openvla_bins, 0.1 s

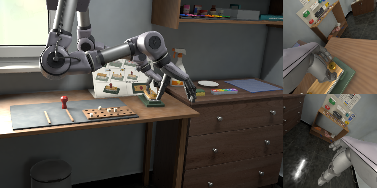R 121 12 1162, -6 96 29, 99 1 16, 96, tips 15 -12 123, 26 105 124, 5 106 125, -16 106 122, -40 102 103. L 76 -8 1881, -6 96 29, -99 -9 11, 46, tips 15 -16 124, 23 -77 125, 5 -77 125, -11 -41 66, -27 -38 59. Base. Camera 1413, 6 -96 -29

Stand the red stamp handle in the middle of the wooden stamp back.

128 128 128 128 128 128 255 128 128 128 128 128 128 128 128 128 128 128 128 128 128 128 113 124 122 127 143 132 124 128 128 128 128 128 128 128 128 128 128 128 128 128 128 128 128 128 128
